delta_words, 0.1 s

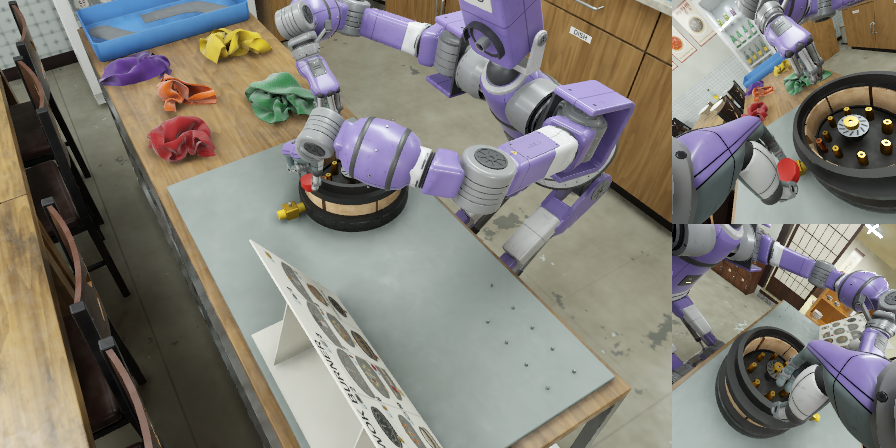R -53 784 1105, 0 100 0, 50 0 -87, 22, tips 15 28 124, 23 66 125, 6 66 126, -10 40 66. L -93 799 889, 0 100 0, 53 0 -85, 18, tips 15 -24 124, 15 -69 125, 7 -45 64, -10 -42 56. Base. Camera 967, -3 73 69, 100 4 0

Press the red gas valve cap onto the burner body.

R right 0 tipaway 0 open 1t499499500i500500500m499500500r500500500 L left 36 down 23 away 31 cw 4 tipleft 1 close 15t502478494i503522493m500500500r500500500 B500500500
